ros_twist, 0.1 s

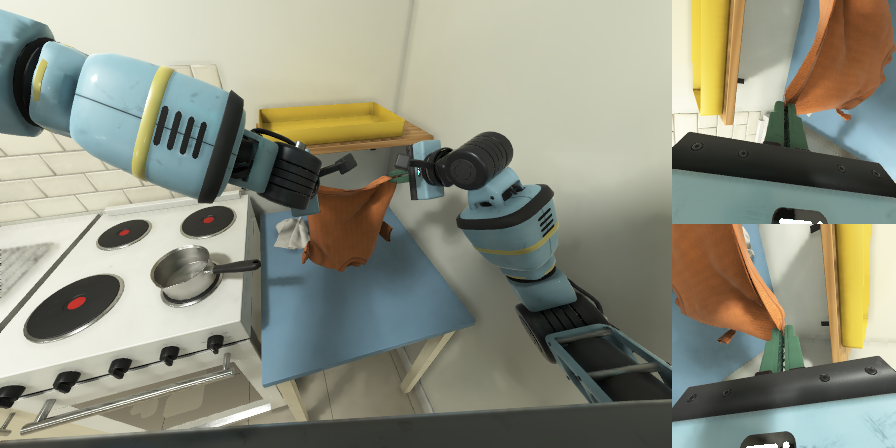R 582 -173 1187, 78 33 -54, 53 12 84, 4. L 536 35 1189, 82 -4 -57, -57 -12 -81, 3. Base. Head -3 40. Camera 100 -4 1449, 76 -4 -64, -5 -100 0

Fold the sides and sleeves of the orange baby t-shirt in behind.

right_twist: {linear: {x: 0.014, y: 0.005, z: 0.055}, angular: {x: 0.11, y: -0.14, z: 0.07}}
right_gripper: {position: 0.006}
left_twist: {linear: {x: 0.007, y: -0.003, z: 0.041}, angular: {x: -0.05, y: -0.12, z: 0.00}}
left_gripper: {position: 0.000}
cmd_vel: {linear: {x: 0.000, y: 0.000}, angular: {z: 0.00}}
head: {pan: 0.00, tilt: 0.00}
